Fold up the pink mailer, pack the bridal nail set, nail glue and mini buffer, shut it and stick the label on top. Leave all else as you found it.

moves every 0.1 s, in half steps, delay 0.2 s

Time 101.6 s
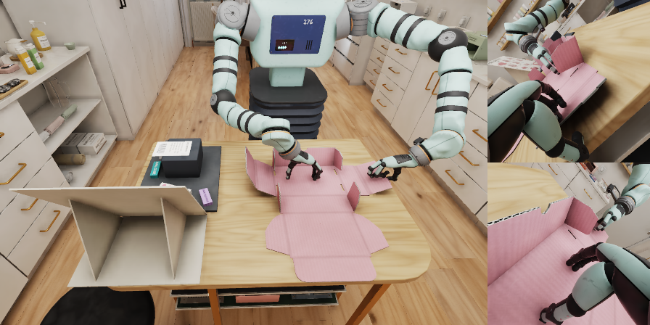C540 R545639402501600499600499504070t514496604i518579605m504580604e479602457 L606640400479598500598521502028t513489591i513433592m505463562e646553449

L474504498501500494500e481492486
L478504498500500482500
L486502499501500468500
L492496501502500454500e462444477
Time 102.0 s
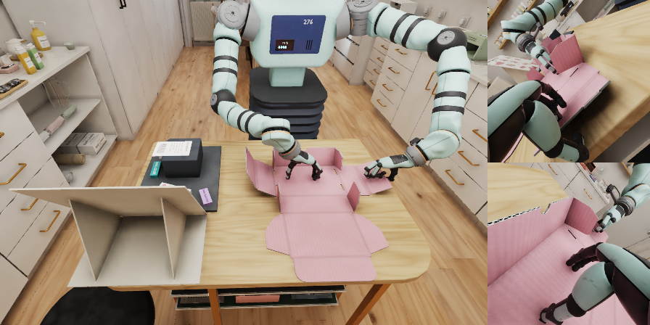C540 R545639402501600499600499504070t514496604i518579605m504579604e480602457 L602641400483599500598517502028t513489590i513433592m505463562e642550447

L492488501503500444500e446436473
L490486499503500442500e424438469
L488486497501500442500t500498500i500503500e406444470
L486488497501500442500t501492500i501508500e392454475
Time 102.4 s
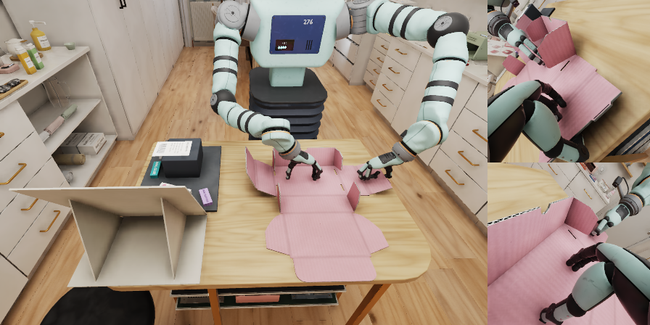C540 R545639402501600499600499504070t514496604i518579605m504579604e480602457 L602640400519598501598481503029t513489590i513432591m505463562e631537441

L484486499502500450500t501488500i501512500e403472482
L480480498501500488500i501512501e486490499
L476474500500500528500t501492499i501508500e569508514
L476474500500500546500t500506499i501505500e600526525
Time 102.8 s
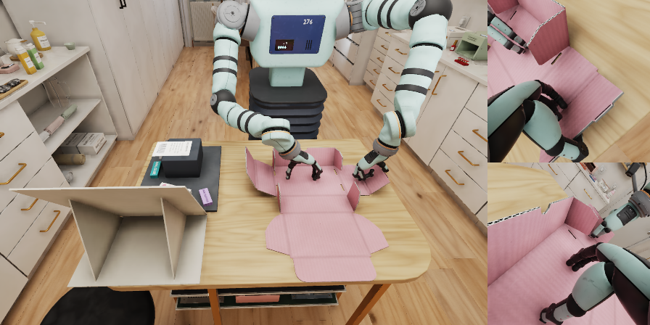C540 R545639402501600499600499504070t514497604i518580605m504580604e480602457 L599637400552585501585448502019t513483591i514440591m505463562e617530438

L476478498500500550500t500500498i501505497m500500499
L478484496498500546500t500492496i502512493m500500497
L482490498499500538500t501481494i503515490
L494494497500500524500i502512493m500500497
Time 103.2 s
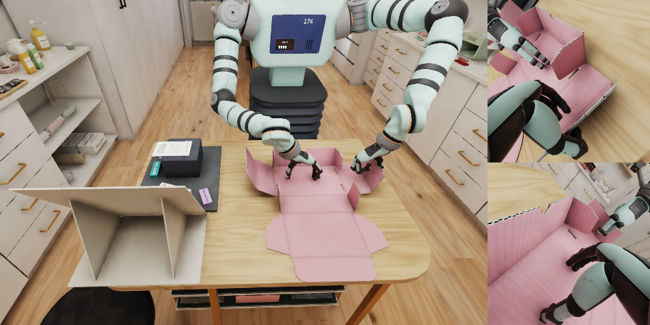C540 R545639402502600499600498504070t514496604i518579605m504579604e480602457 L593632400522598501597478503016t514484590i515448590m505463562e636537443

L508498499499500512500t502485495i501510498m500500497
Lt502486495i500505502m500500497
L500502500t502485493i500506500
Lt502486491i501507497m500500497
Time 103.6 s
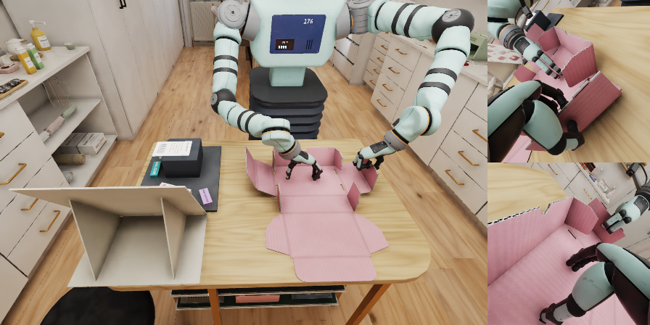C540 R545639402502600499600499504070t514496604i518579605m504579604e480602457 L592631400507600500600493503000t514473590i518460585m505463558e641541446

L496502500500502496500t503481488i502512493
L492512499502500476500i503513493m500500498
L488518499502500458500m500500498
L490490499500500476500i503513492m500500498
